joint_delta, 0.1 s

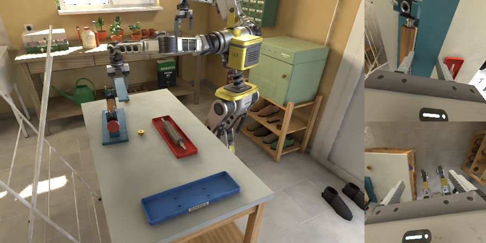R joints 126 3 -100 67 -54 97 -117, 436 32 412, 0 0 -100, 0 -100 0, 110. L joints 53 108 -65 82 103 -82 -48, 244 647 208, 0 -1 -100, -38 -92 1, 54. Torso joints 428. Base. Camera -908 1183 720, 66 -56 -51, -65 -76 0

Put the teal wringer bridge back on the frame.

R500501500502500500500500 L495464541365482450397490 B500500500
